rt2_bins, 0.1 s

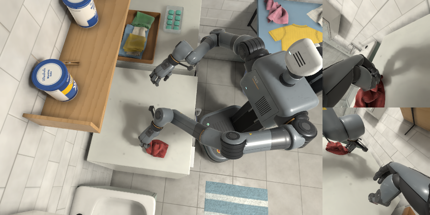R 511 -295 1005, 18 3 -98, 96 20 18, 40, tips 17 19 123, 26 75 124, 6 75 124, -15 75 121. L 692 -32 893, 8 16 -98, -92 -37 -14, 0, tips 17 -46 121, 24 -54 123, 6 -58 124, -13 -52 121. Base. Camera 692 213 2095, -11 -31 -94, -94 34 0

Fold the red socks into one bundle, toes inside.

0 128 128 128 128 128 128 150 128 128 128 128 128 128 128 128 128 128 128 128 127 129 131 124 127 116 255 128 128 128 128 128 128 128 128 128 128 128 128 128 128 128
